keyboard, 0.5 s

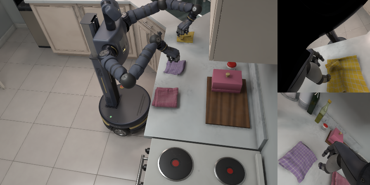R 110 1159 1215, 5 100 -1, 99 -5 -13, 12, tips 15 28 125, 15 66 126, 7 44 74, -10 40 66, -22 39 60. L 211 1218 1569, 3 100 1, 96 -4 29, 34, tips 15 -13 124, 15 -80 125, 6 -44 74, -10 -40 66, -21 -39 60. Base. Camera 2196, -9 77 64, 99 11 0

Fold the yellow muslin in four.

R> x1 L> a3 f27 w1 k1 e1 j1 x1
